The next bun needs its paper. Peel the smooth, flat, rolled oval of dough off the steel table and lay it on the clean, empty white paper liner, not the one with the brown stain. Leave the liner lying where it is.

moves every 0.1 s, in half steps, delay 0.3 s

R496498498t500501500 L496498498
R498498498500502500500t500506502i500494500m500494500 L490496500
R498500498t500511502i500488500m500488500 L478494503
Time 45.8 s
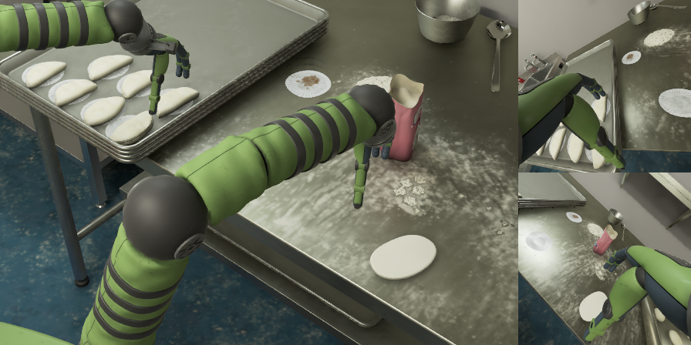C542 R540744522500600500538500593118t515472641i523610644m506610644e464678432 L445755604500600500462500407118t515527641i523390644m506390644e351686534

R500502498500506498500t500511504i500488500m500488500 L456488507
R500506496500508498500t500512501i500488500m500488500 L436484510
R502510494502512498500t500510500i500488500m500488500 L416478515
R502512494502514500500t500506498i500488500m500488500 L401476519
R504518494502518500500t500505499i500488500m500488500 L389472521
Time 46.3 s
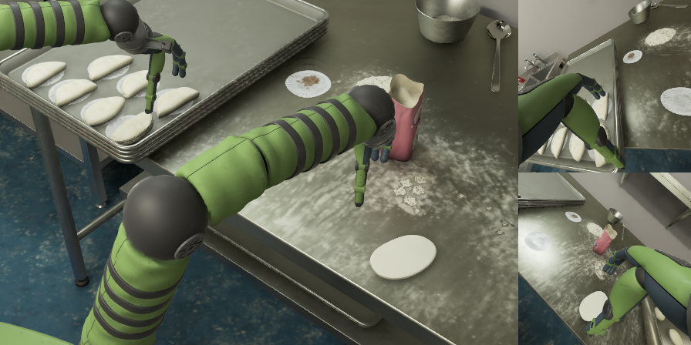C542 R540744522500600500539500592102t515482644i523599644m506600644e464678432 L442755604500600500462500407118t515527641i523390644m506390644e349685533

R506524494502520500500t500505501i500488500m500488500 L385472521
R506530492502522498500t500507499i500488500m500488500 L393472521
R506536492502524498500t500508499i500489500m500488500 L405476519
R508538490502524498500t500506500i500495500m500495500 L422480514
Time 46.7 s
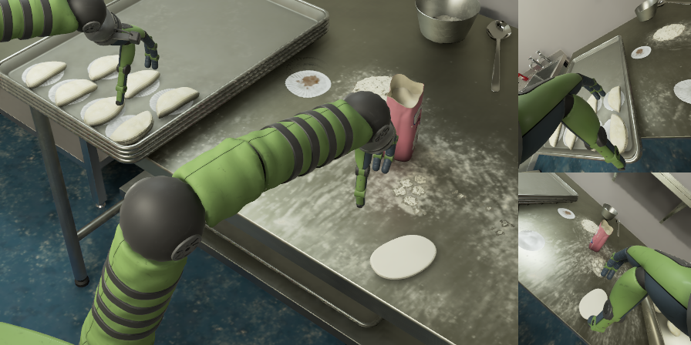C542 R541747521500600501547499589080t515490646i523585644m506585644e464678432 L426751607500600500462500407118t515527641i523390644m506390644e336681531

R508542490500526498500t500509501i500496500m500496500 L442486510
R508544492500524498500t500512502 L464490505
R508546492502524498500t500503501i500499500m500499500 L482494501
R508548492502524498500t500508502i499493499m500496499
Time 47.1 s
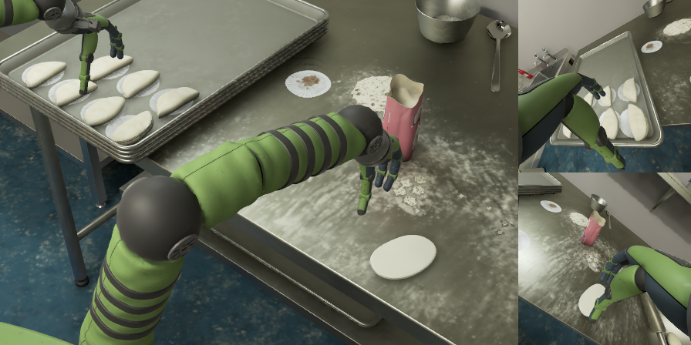C542 R543753520501600502559498581058t515498645i523571644m506571644e463677432 L409747611500600500462500407118t515527641i523390644m506390644e324679528

R508552490502524498500t500502500i500499500m500499500
R508556490502524498500t500503500i500501500
R510562490502524498500t500502499m500502500
R508564490500522500500t500505500i500497499m500499499
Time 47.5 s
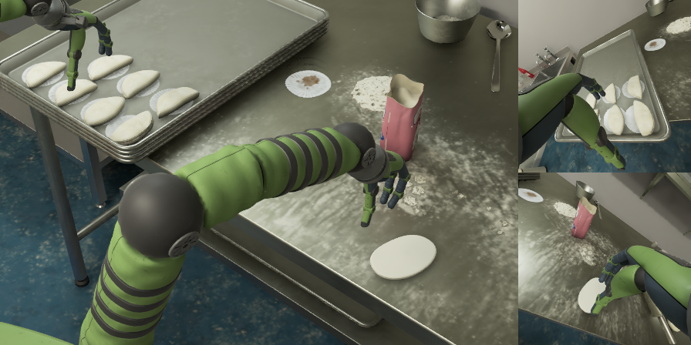C542 R545762518502600502570497571047t515507647i523568644m506569644e463677433 L405745612500600500462500407118t515527641i523390644m506390644e321679527

R506566492500518500500t500514501i499491497m500495498
R504562494500512500500t500503500i500499500m500499500
R502556496500508498500t500497499i501505501m500502501
R502546496
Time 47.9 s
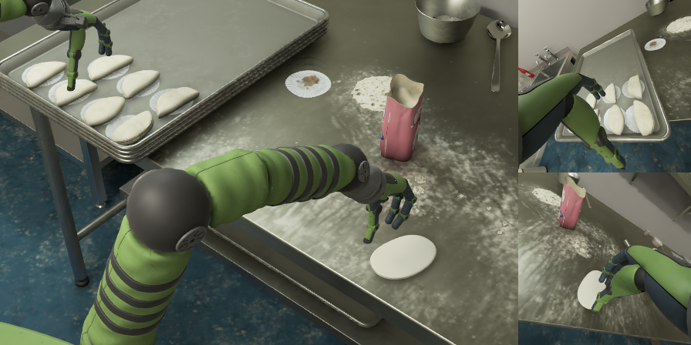C542 R546773517503600502580496560042t515512646i523568644m506569643e466678436 L405746612500600500462500407118t515527641i523390644m506390644e321679527

R502540496500504500500t500496500i500503501
R502530496
R500524496
R498514498
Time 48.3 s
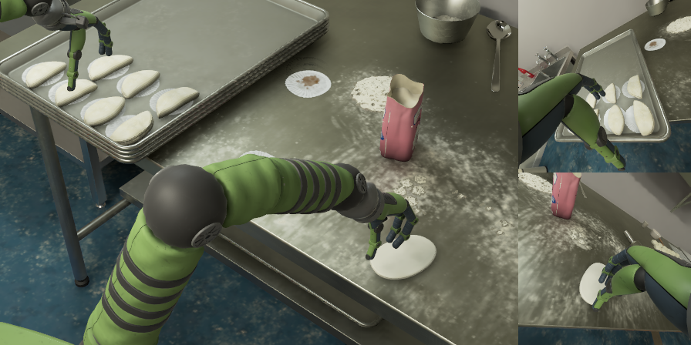C542 R547784516504600502583496555038t515515646i523569643m506569643e471679439 L405746612500600500462500407118t515527641i523390644m506390644e321679527

hold
hold
hold
hold
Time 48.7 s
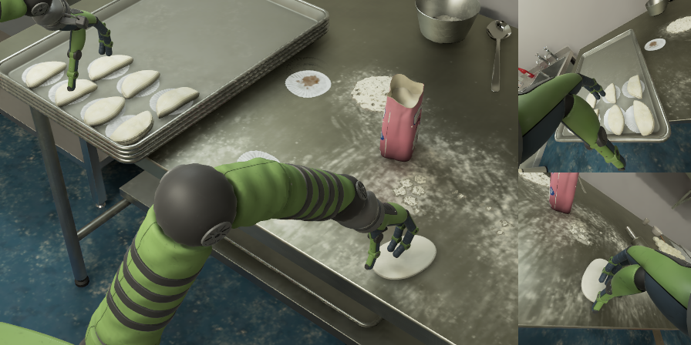C542 R548789516503600502584497554042t515512647i523569644m506569644e473680440 L405746612500600500462500407118t515527641i523390644m506390644e321679527

hold
R498496498 L496498498
R498494498
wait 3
R498498498
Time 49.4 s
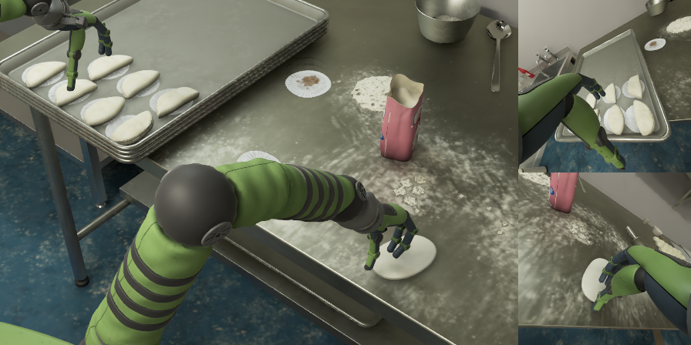C542 R548789516503600502584496554042t515512647i523569644m506569643e473680440 L404745612500600500462500407118t515527641i523390644m506390644e321679527

R498502498502500498500
R496508500
R496510500
R498512500
R498510500
R498512500
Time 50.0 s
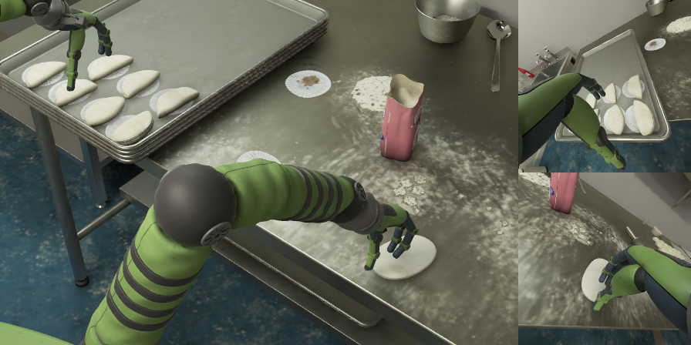C542 R548789516504600502584495554042t515512647i523569644m506569644e473680440 L404745612500600500462500407118t515527641i523390644m506390644e321679527

R496510500
R498512500
R498510498
R498512498
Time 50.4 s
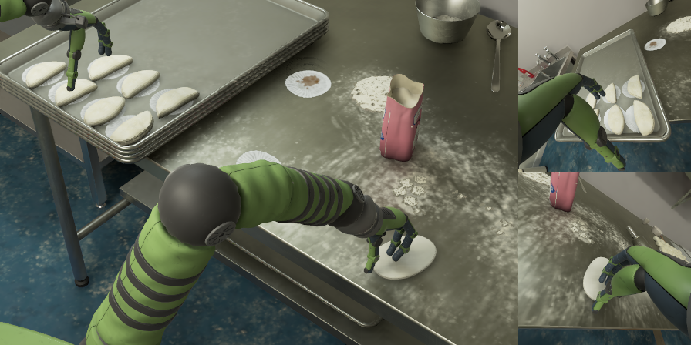C542 R548792516504600502584495554042t515512647i523569644m506569644e475681441 L404745612500600500462500407118t515527641i523390644m506390644e321679527

R498510498
R498512498
R498510498
R498512498500502500500
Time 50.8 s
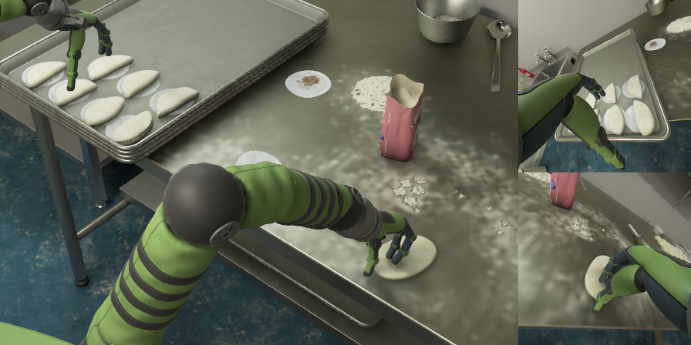C542 R548794516504600502584495554042t515512647i523569644m506569644e476681441 L404745612500600500462500407118t515527641i523390644m506390644e321679527

R498496498500500500500
Rm500501501
hold
hold
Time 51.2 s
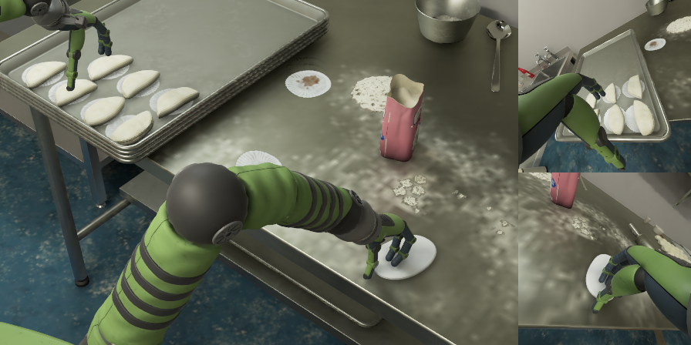C542 R548796516504600503584495554042t515512646i523569644m506569643e477682442 L404745612500600500462500407118t515527641i523390644m506390644e321679527

Ri501501500
Rm500501500
R498500498500502500500t500503500i500496500m500496500
Rt500504500i500495500m500495500
R498502500502500498500t500505500i500495500m500495500
Rt500505500i500494500m500495500
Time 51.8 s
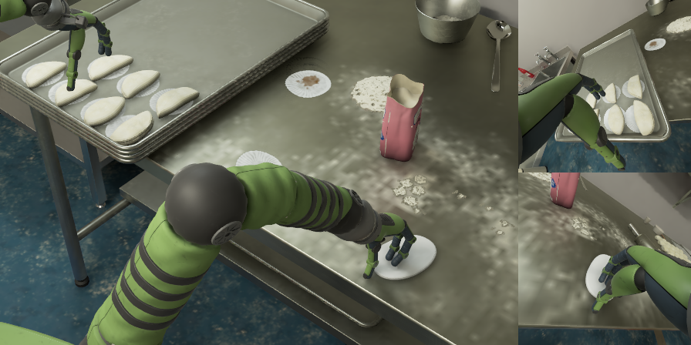C542 R547795516504600503584495554042t515512647i524570644m506569644e476682442 L404745612500600500462500407118t515527641i523390644m506390644e321679527

Rt500505500i500494500m500495500
Rt500505500i500494500m500495500
Rt500505500i500493500m500494500
Rt500505500i499493500m500494500
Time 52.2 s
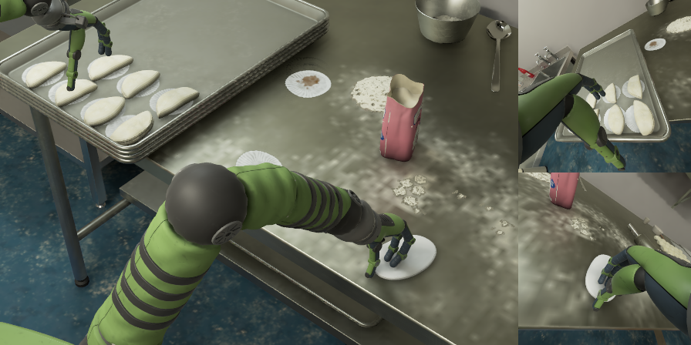C542 R548795516505600504584494554033t515517647i524565644m506564644e476682442 L404745612500600500462500407118t515527641i523390644m506390644e321679527

Rt500505500i499493499m500494499
Rt500505500i499492499m500494499
Rt500505500i500492499m500494500
Rt500505500m500495500
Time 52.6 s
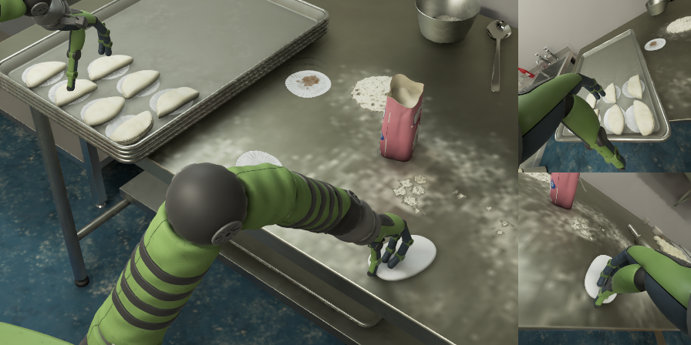C542 R548795517505600504584494554021t515522647i524558645m506559644e476682442 L404745612500600500462500407118t515527641i523390644m506390644e321679527

Rt500505500i500493499m500494500
Rt500505500i499498499m500493499
Rt500505500m500493499
Rm500493499
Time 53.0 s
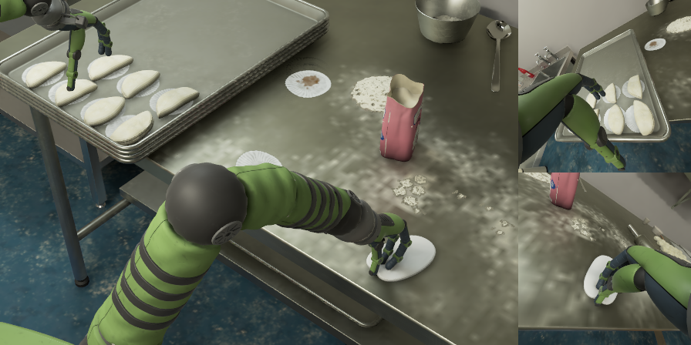C542 R548795517505600504584494554013t515525646i524552645m506554645e476682442 L404745612500600500462500407118t515527641i523390644m506390644e321679527

Rt500505500m500499499
hold
Rt500505500
hold
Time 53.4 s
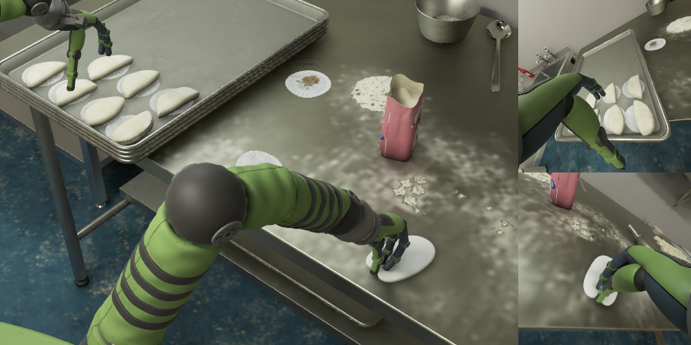C542 R548795517505600504584494554008t515527646i523552644m506549645e476682442 L404745612500600500462500407118t515527641i523390644m506390644e321679527

Rt500503500i500497499m500497499
Rt501508500i499494498m500496498
Rt501513499i498491496m500494497
hold
Rt501512499i499492497m499494498
Rt501511499m499494498
hold
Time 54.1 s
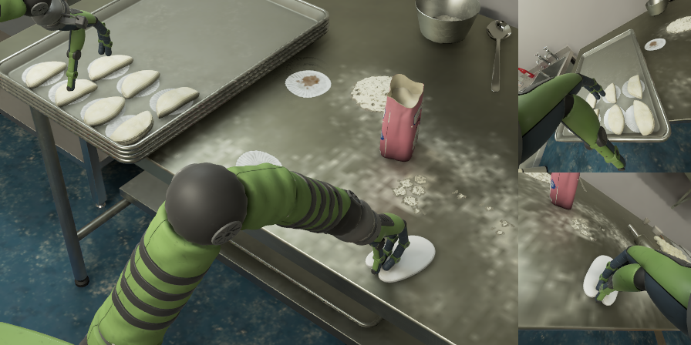C542 R548795517505600504584494554002t515532646i523549643m507549644e476682442 L404745612500600500462500407118t515527641i523390644m506390644e321679527

Rt501512499i498493497m500494498
Ri498492497
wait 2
R500488498498502500500m500494498
R502474498496502502500
R506454502
R508444506498500502500t501513499
R510446508
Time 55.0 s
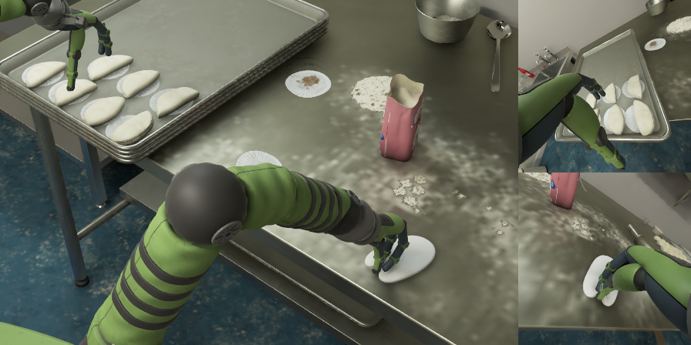C542 R548795516505600503584494553000t515533646i523547643m506547644e476682442 L404745612500600500462500407118t515527641i523390644m506390644e321679527

R510456508
R506472506
hold
hold
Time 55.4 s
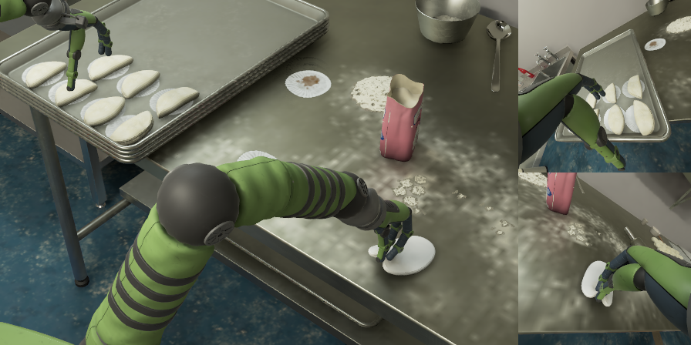C542 R549787517504600502585496553000t515533646i523547643m507546644e474680440 L404745612500600500462500407118t515527641i523390644m506390644e321679527

hold
R506486500
R514472502502502500500
R522450507502504500500
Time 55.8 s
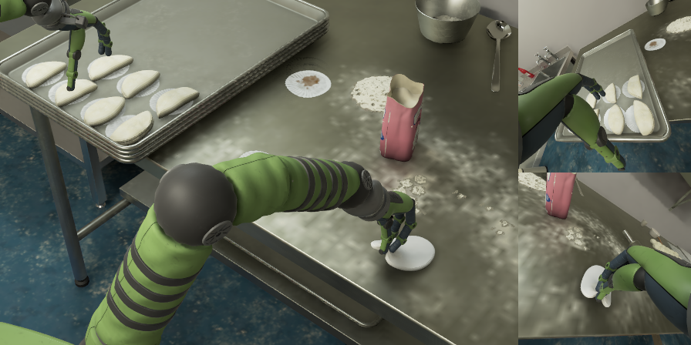C542 R550784518504600501585496553000t515533646i523547643m507546644e473680440 L404745612500600500462500407118t515527641i523390644m506390644e321679527

R526432515502508500500
R521414529500520500500
R511406542500532500500
R494410554500548500500
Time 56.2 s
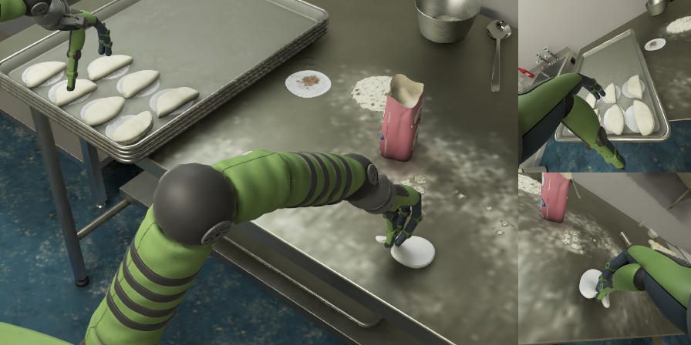C542 R553779519504600502585496552000t515533646i523547643m507546644e473680440 L404745612500600500462500407118t515527641i523390644m506390644e321679527

R476422563500558500500
R452438571500568498500
R430452576500572498500
R412466581500574498500
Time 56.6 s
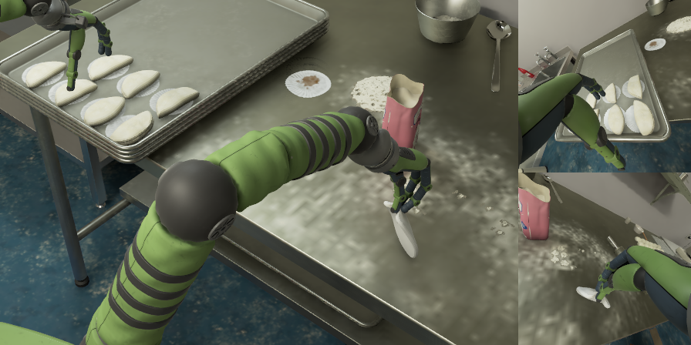C542 R555763527503600502595496532000t515533646i523547643m507546644e473680442 L404745612500600500462500407118t515527641i523390644m506390644e321679527

R404478581498574500500
R406492579498574500500
R412502577498574500500
R412512577498572500500
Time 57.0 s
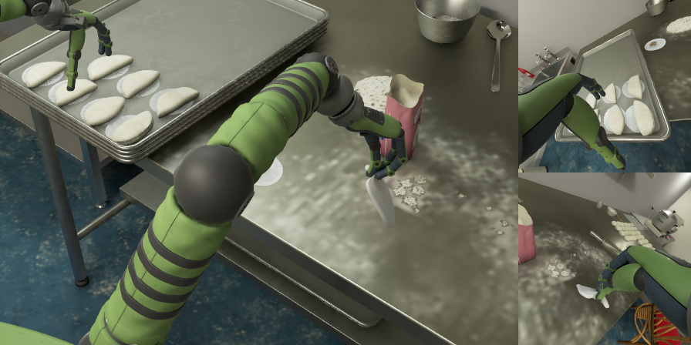C542 R543755541504600500599496489000t515533646i523547643m507546644e478683452 L404745612500600500462500407118t515527641i523390644m506390644e321679527

R410518581498566500500e516554630
R406526583500552500500e506554622
R409534585500534500500
R412538581500518500500e475542599
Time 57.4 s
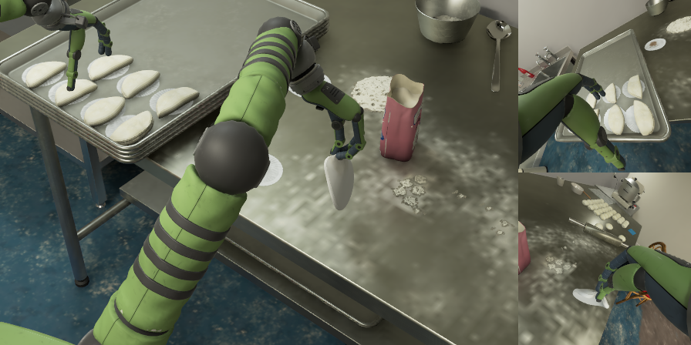C542 R528756555504600498585496447000t515533646i523547643m507546644e483689472 L404745612500600500462500407118t515527641i523390644m506390644e321679527

R416540577500508500500e465534589
R422538572e454528579
R426536568e452526573
R432532562
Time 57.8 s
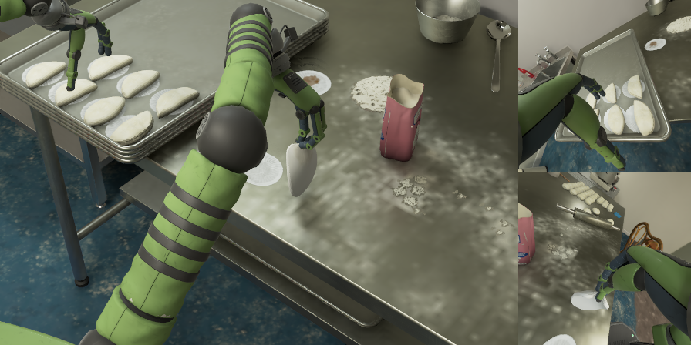C542 R512762570503600497572496430000t515533646i523547643m507546644e483698492 L404746612500600500462500407118t515527641i523390644m506390644e321679527

R440530556e458528561
R451522543e459522549
R463516533e467518539
R478506517e483510523
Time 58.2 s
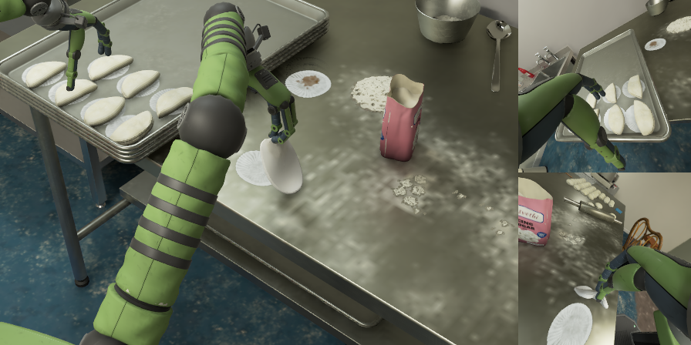C542 R499769583503600497571495430000t515533646i523547643m507546644e475702505 L404745612500600500462500407118t515527641i523390644m506390644e321679527

R492502506
hold
hold
hold
